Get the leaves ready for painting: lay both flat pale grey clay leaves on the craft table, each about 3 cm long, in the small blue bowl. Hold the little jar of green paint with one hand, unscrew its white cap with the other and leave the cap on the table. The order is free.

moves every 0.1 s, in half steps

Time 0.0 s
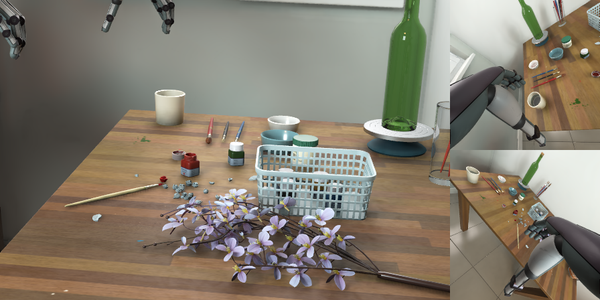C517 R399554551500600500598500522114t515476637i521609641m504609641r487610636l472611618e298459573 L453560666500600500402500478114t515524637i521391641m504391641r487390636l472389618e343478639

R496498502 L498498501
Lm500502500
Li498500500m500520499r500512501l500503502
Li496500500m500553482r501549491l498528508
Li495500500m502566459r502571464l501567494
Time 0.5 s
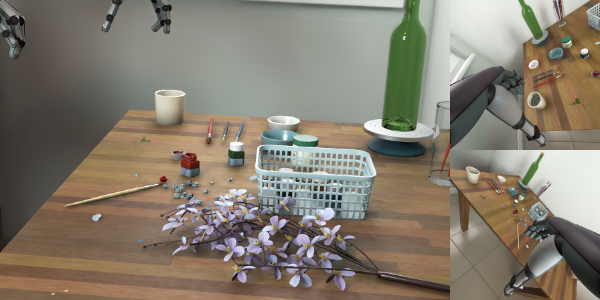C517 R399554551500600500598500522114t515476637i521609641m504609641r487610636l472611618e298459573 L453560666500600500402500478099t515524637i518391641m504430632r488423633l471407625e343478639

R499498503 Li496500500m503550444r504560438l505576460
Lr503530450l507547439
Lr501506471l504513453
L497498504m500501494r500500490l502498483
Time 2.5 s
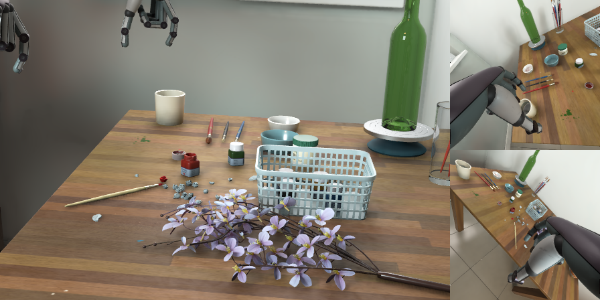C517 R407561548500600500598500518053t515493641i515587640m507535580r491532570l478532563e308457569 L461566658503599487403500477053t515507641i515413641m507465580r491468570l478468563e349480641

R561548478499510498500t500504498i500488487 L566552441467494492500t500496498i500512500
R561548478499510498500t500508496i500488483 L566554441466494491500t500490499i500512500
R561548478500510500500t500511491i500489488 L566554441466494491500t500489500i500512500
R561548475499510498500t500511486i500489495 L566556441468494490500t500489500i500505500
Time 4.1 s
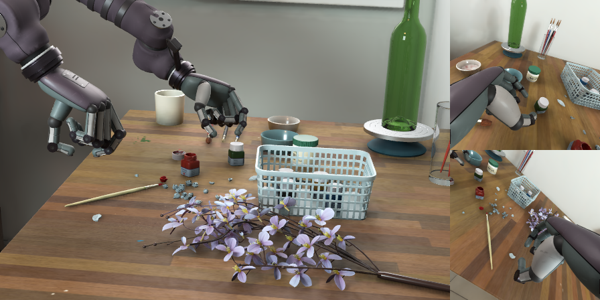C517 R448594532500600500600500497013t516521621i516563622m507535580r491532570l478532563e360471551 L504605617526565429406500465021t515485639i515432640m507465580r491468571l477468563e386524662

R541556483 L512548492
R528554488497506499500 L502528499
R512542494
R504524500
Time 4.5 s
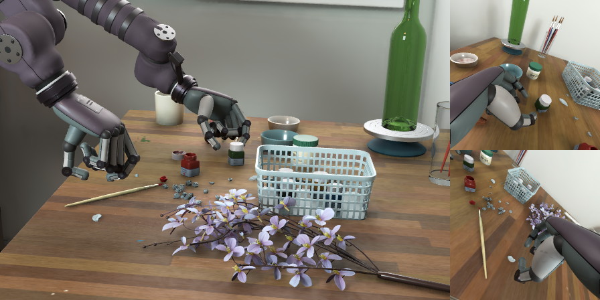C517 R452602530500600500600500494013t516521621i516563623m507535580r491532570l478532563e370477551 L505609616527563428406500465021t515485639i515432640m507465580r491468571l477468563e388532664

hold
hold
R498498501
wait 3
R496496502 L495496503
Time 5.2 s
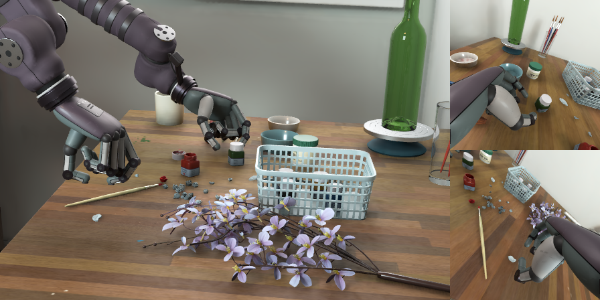C517 R453603530500600499600500494013t516521621i516563623m507535580r491532570l478532563e371478551 L505610616527563428406500465021t515485639i515432640m507465580r491468571l477468563e388532664

R496494502
L495494503
hold
hold
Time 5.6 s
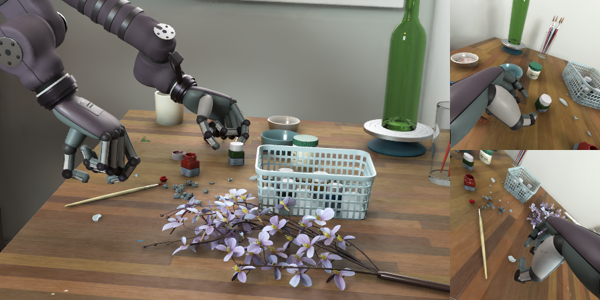C517 R452603530500600499600500494013t516521621i516563623m507535580r491532570l478532563e371477551 L505609616527563428406500465021t515485639i515432640m507465580r491468571l477468563e388531664

hold
R496512502 L501506488
R496530500500502500500 L508512476499502498500
R496552500 L514518461500504500500
R497562499 L516516453499506498500
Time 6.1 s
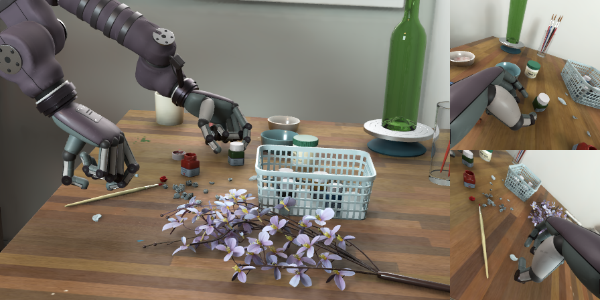C517 R452607530500600500600500493013t516521621i516563623m507535580r491532570l478532563e373479550 L506611613527563427406500466021t515485639i515432640m507465580r491468571l477468563e388536660

R497558499500502500500 L513512455
R497548499 L509506461t500494500i500504500
R498536501 L503502476500502500500
R498528501 L500498487i500504500
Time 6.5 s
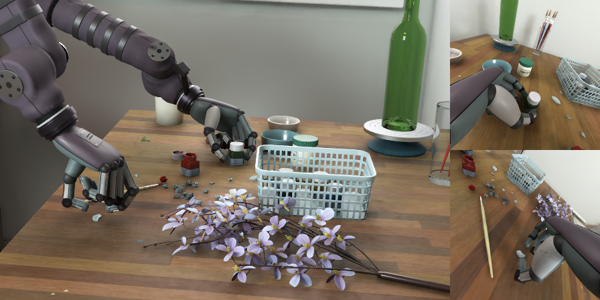C517 R452616529500600500600500492013t516521621i516563623m507535580r491532570l478532563e377485549 L509613606525563427405500468015t515480639i515435640m507465580r491468571l477468563e386548655

R498520501 Lt500496500i500504500
R496512502 Lt500496500i500504500
Li500505500
R496502502 Lt500500499i500501500
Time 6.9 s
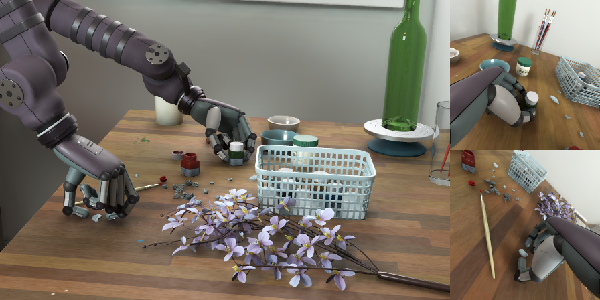C517 R452618529500600500600500492013t515521621i516563622m507535580r491532570l478532563e379486548 L509613606524563427405500468011t515477640i515438641m507465580r491468571l477468563e385549654

Lt501489497i502512495m500500498r500500498l501500498
Lt502477493i503523490m500500496r500500496l501499497
Ri500500501 Lt503469490i504530486
Lm500500496r500500496l500500497
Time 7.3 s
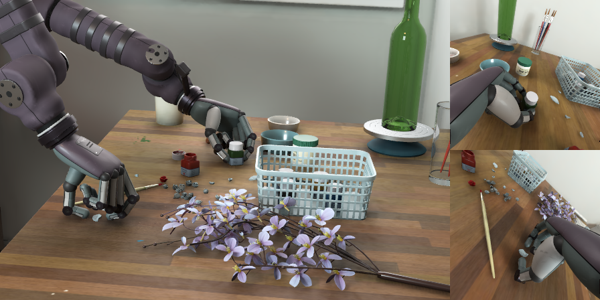C517 R452618529500600500600500492013t515521621i516563622m507535580r491532570l478532563e379486548 L509613606524563427405500468008t515476639i514441639m507465577r491468567l478468560e385549654

Rt501505501i500496501 Lt503469490m500500496r500499496l500500497
Lm500500496
Ri500496500 Lm500500496r500499497l500499497
Rt500502500i500495500 Lm500500496r500499497l500499497
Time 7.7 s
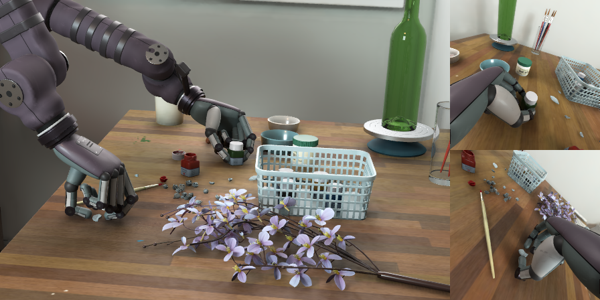C517 R452618529500600500600500492007t516525622i516560622m507535580r491532570l478532563e379486548 L509613606525563427405500468007t516475639i514441639m507465572r491467563l478467557e385549654

hold
Rt500497500i501496501 Lt502470490m500499497r500499497l499499497
Ri501496501
Ri501496500 Lm500499498r500499498l499499498
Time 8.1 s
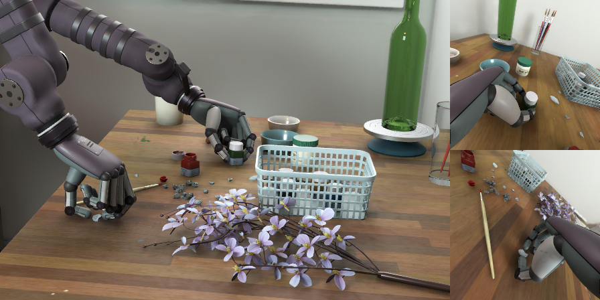C517 R452618529500600500600500492006t516524622i517554623m507535580r491532570l478532563e379486548 L509613606525563427405500468008t516475639i514441639m507464568r491465559l477466553e385549654

Ri500495500 Lm500498498r500498498l500498499
Ri500495500
hold
Ri501496501
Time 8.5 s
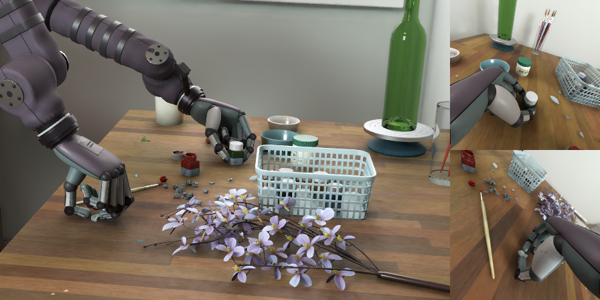C517 R452618529500600500600500492004t516523621i517550622m507535580r491532570l478532563e379486548 L509613606525563427405500468009t516475639i514441639m507462566r491464557l477464552e385549654

Ri501496501
Rt500502500i500499500m500500499r500500499
Rt500505499i500498498m500500496r500500496l500500497 Lt501470489
Rt500506499i500498498
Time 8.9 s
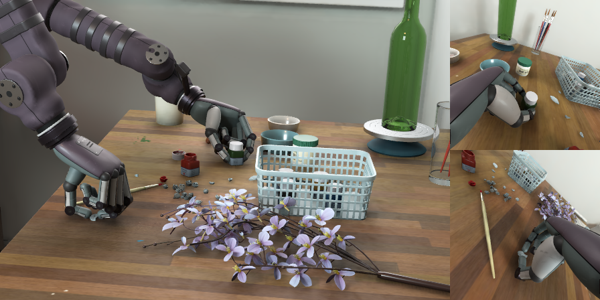C517 R452618529500600500600500492001t516525621i518549622m507535577r491532568l478532561e379486548 L509613606525563427405500468009t515475639i514440639m507462566r491464557l477464552e385549654

R496498502t500504499m500500496r500500496l500500497
R496494502m500500496r500501496l500501497 L496498502
R496486502t499501499m500500496l500501497
R496480502m500500496r500501497l500501497
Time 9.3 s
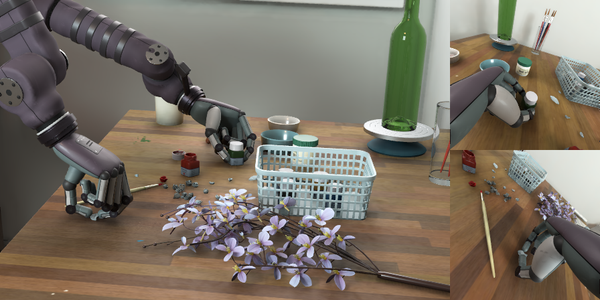C517 R452617529500600500600500492001t517527621i517550623m507535572r491533563l478533557e378486548 L509613606525563427405500468009t515475639i514440639m507462566r491464557l477464552e385549654

R498470501i501495497m500500496r500501497l500501497
R498460501t500503499i500496499m500501497r500501497
R498446501i500498500m500501498l499501498
R498432501t501503501i500501502m500500511r500498509l500498508
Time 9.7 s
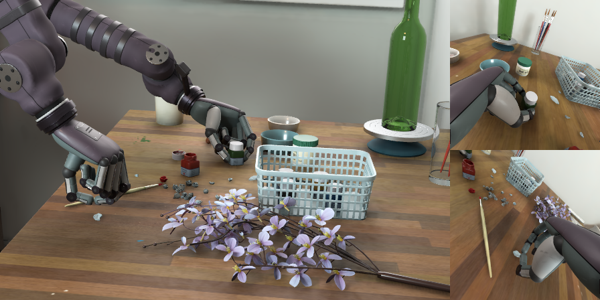C517 R452611529500600500600500492000t516530620i518545621m507536569r491534560l478534554e376483549 L509613606525563427405500468009t515475639i514440639m507462566r491464557l477464552e386549654

R498434501t501504501
R498454501t501504501
Rt501505501
R498492501t501505500
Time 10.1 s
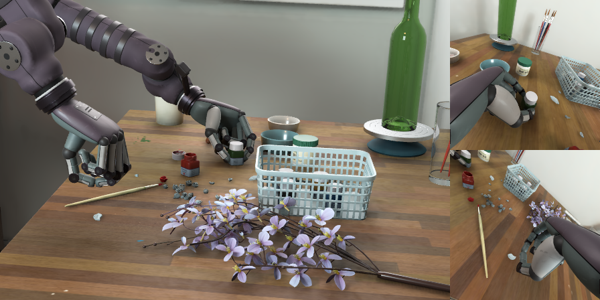C517 R452604529500600500600500492000t517534622i518547623m507535580r491532570l478531563e371478551 L509613606525563427405500468009t515475639i514440639m507462566r491464557l477464552e386549654

hold
Rt500500499i500498499m500500499l500500499
R498500501t500500499r500500499
R499510503500496500500t499496499i499503499
R499522503500492500500t499491500i498512500r499500500
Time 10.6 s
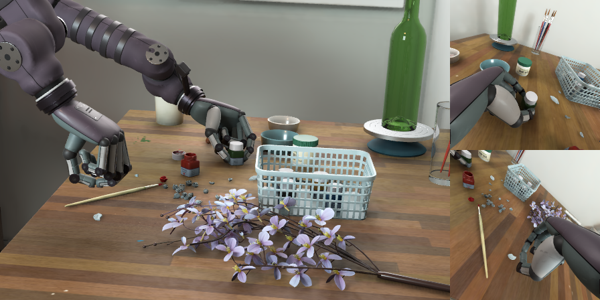C517 R452605530500600500600500493000t517533621i518548622m507535579r491532569l478531562e372478551 L509613606525563427405500468009t515475639i514440639m507462566r491464557l477464552e386549654

R498532505500490500500t499488500i498516500m499500501r500500501l500500501
R498534505501490497500t499490501 Lt500470490i505529487
R500536504501490497500t499494500
R500536504501492497500
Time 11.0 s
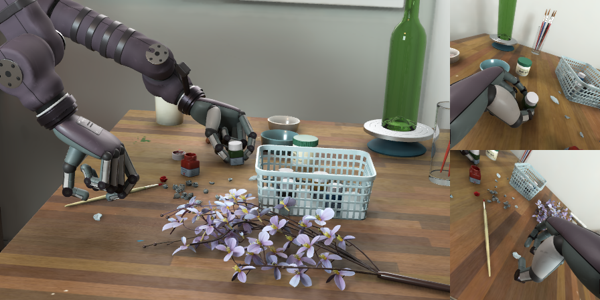C517 R452611530500600500600500499013t516521622i516563623m506535580r491532570l478531563e373482546 L509613606525563426405500468008t512474639i519440640m507462566r491464557l477464552e386549654

R499536503500494500500
R499532503 Lt505471490
R499530503
R499524503
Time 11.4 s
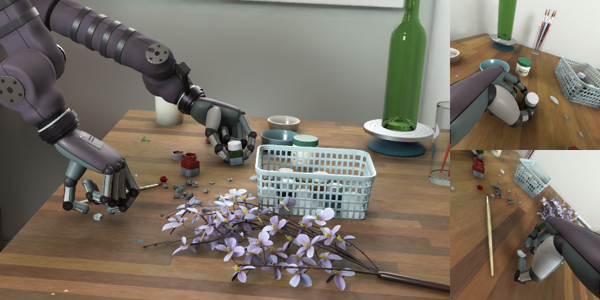C517 R452617530500600500600500501013t515521622i516563623m506535580r491532570l478531563e375486544 L509613606525563426405500468008t512474639i519440640m507462566r491464557l477464552e385549654

R496518502
R496510502
Lt506470490
L496498502
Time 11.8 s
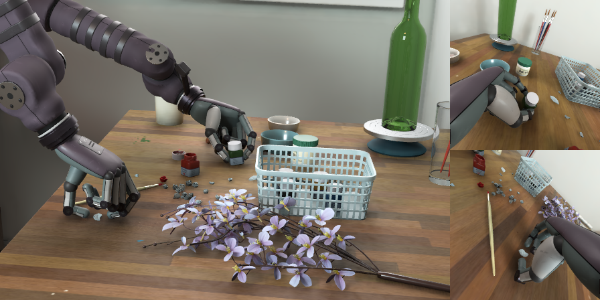C517 R452618530500600500600500501013t515521621i516563622m506535580r491532570l478531563e376487543 L509613606525563427405500468008t513474639i519440640m507462566r491464557l477464552e386549654

Rt501502501i500498501
Rt501505501i500496501
Lt507470490
Ri500495500
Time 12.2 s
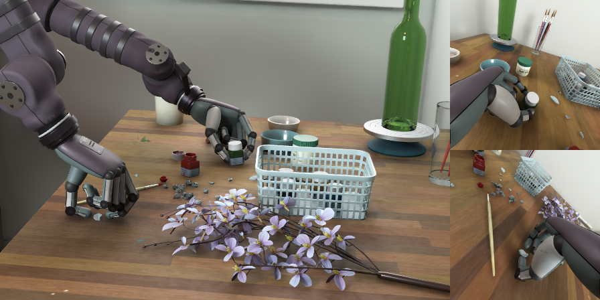C517 R452618530500600500600500501008t516524622i516560622m506535580r491532570l478531563e376487543 L509613606524563427405500468008t514474639i519440640m507462566r491464557l477464552e386549654

Rt500502500i500495500
Rt500502500
Rt500497500i501495500
hold
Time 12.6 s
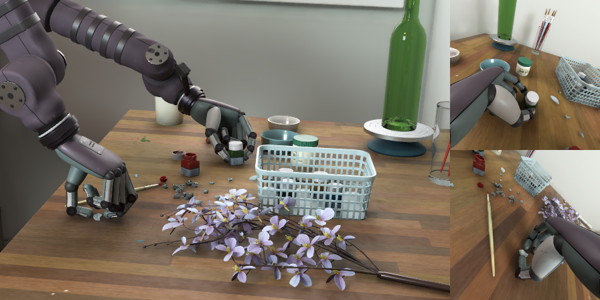C517 R453618530500600500600500501005t516525621i517556622m506535580r491532570l478531563e376487543 L509613606524563427405500468008t516474639i519440640m507462566r491464557l477464552e386550654

Ri501495500
Ri500496501
Ri500496501
Ri500496500 Lt506470489
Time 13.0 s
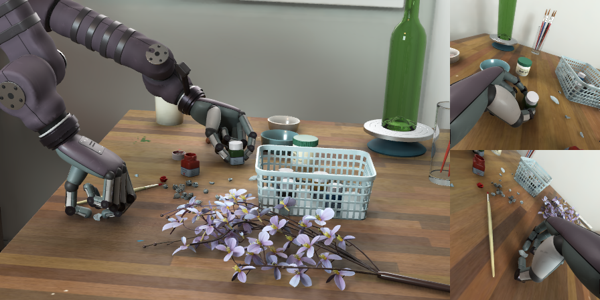C517 R453618530500600500600500501006t516522621i517552623m506535580r491532570l478531563e376487543 L509613606525563427405500468008t516474639i519440640m507462566r491464557l477464552e386549654

R494504501i500495500
hold
Ri501496500
Rt500502500i500499500l500500499
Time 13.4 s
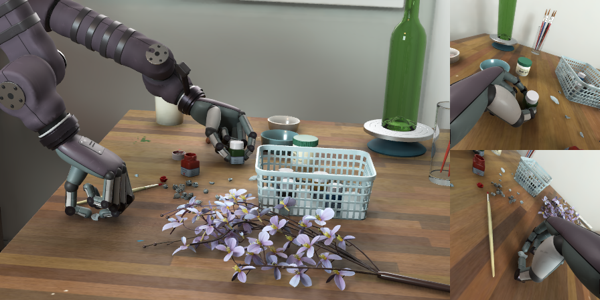C517 R453618530500600500600500501004t516523621i518548622m506535580r491532570l478531563e376487543 L509613606525563427405500468008t519475639i519440640m507462566r491464557l477464552e386549654

Rt500505499i500497498m500500497r500501497l500501497
R494498501i500498499m500500496r500500496l500500497
R496492500r500500496l500500497
R497486499m500500496r500500496l500501497
